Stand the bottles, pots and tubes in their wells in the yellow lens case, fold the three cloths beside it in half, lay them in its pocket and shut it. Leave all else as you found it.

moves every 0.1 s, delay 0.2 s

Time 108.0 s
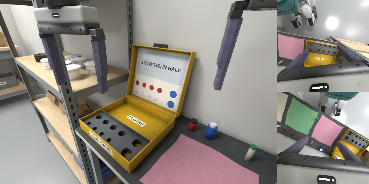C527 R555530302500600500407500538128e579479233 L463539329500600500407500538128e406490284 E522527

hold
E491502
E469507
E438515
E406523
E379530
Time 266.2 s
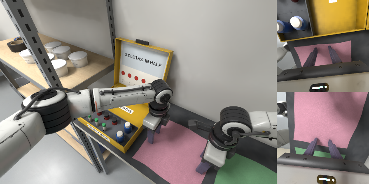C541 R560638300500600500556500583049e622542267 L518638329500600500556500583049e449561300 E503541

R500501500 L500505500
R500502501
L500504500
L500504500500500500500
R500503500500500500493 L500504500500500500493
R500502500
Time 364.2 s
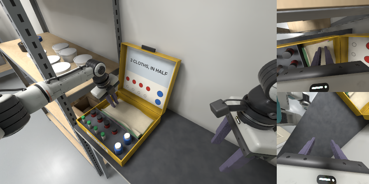C541 R559601292500600500513500599069e627536260 L469636376515597519561476575015e422563298 E503541

L500502500
L500503500
hold
L499503499
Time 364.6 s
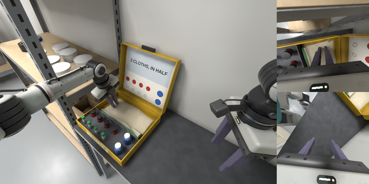C541 R559601292500600500513500599069e627536260 L469636376515597519561476575015e422563298 E503541

L498503498
L497503497
L496503496
L495503495
L495503495
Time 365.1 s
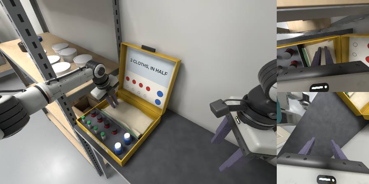C541 R559601292500600500513500599069e627536260 L469636375516597519561475575015e420563297 E503541

L495503495
L495503496
L495503496
hold
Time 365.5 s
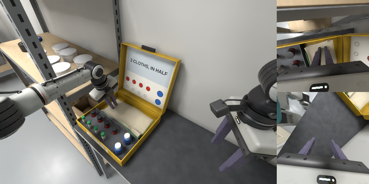C541 R559601292500600500513500599069e627536260 L467636373516597519561475575015e418564296 E503541

L498504499
hold
hold
hold
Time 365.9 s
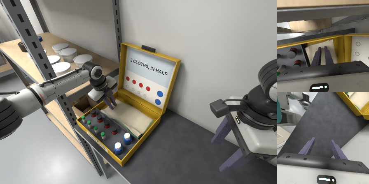C541 R559601292500600500513500599069e627536260 L467636373516597519561475575015e417564296 E503541

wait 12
L498495499
L497487497
L497475497
L497465496500500500503
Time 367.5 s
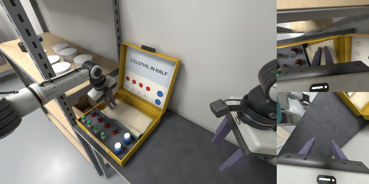C541 R559601292500600500513500599069e627536260 L466634372515597519561476575015e416563296 E503541

L501458495502500499500
L506454496503500497508
L511452497505500495500
L515452498506500495505
